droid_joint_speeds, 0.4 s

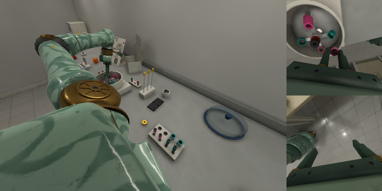R joints 92 31 80 94 48 132 8, 198 -677 197, 0 0 -100, 0 -100 0, 110. L joints 77 115 -77 78 143 -126 0, 146 703 192, -25 -13 -96, -13 -98 17, 25. Torso joints 287. Base. Head 65 43. Camera 122 75 527, 31 66 -68, 91 -42 0

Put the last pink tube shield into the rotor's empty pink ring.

[0.00, 0.00, 0.00, 0.00, 0.00, 0.00, 0.00, 0.00, -0.01, -0.25, -0.06, -0.78, -0.11, 0.05, -0.08, 0.83, -0.001, 0.000, 0.000, 0.000, 0.00, 0.00]
